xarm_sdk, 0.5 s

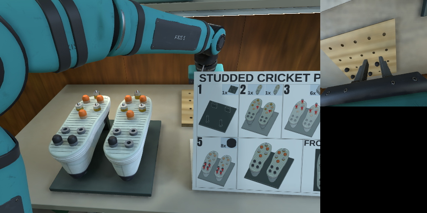R 523 -545 89, 20 -12 -97, 33 94 -5, 31. Base. Camera -83 -265 478, 82 -15 -55, -21 -98 -5
arm.set_servo_cartesian([522.8, -545.0, 88.9, -177.2, 13.2, 161.2])
arm.set_gripper_position(238)
base.move(0.0, 0.0, 0.0)

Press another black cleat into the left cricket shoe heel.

arm.set_servo_cartesian([539.3, -673.3, 57.7, -179.4, 7.3, 162.0])
base.move(0.2, 0.0, 0.0)
